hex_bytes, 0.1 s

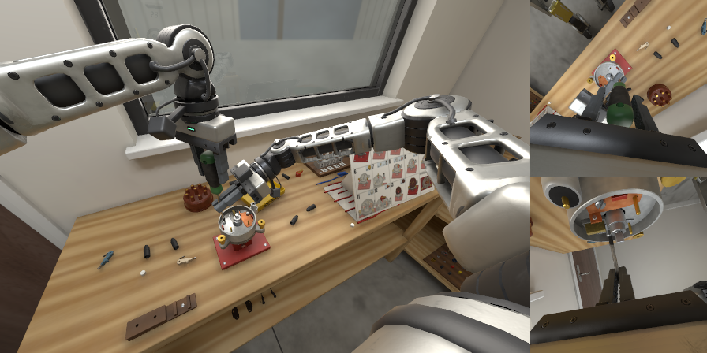R -113 324 301, -77 43 -47, 52 0 -85, 6. L -110 226 302, 1 100 0, -86 1 50, 46. Base. Head -27 38. Camera 505, 0 61 79, 100 0 0

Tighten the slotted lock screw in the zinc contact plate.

800800800800800800F048008008008027FC59994B800800800800800
